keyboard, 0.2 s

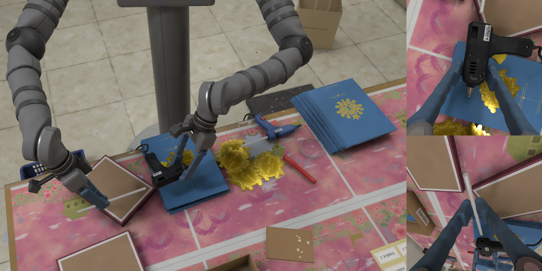R -256 994 558, 39 92 -8, -45 27 85, 5. L -49 1000 669, -36 89 -27, -47 7 88, 42. Camera 1109, 1 78 62, 100 -1 0

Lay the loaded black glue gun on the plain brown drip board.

R> x5 L> x10
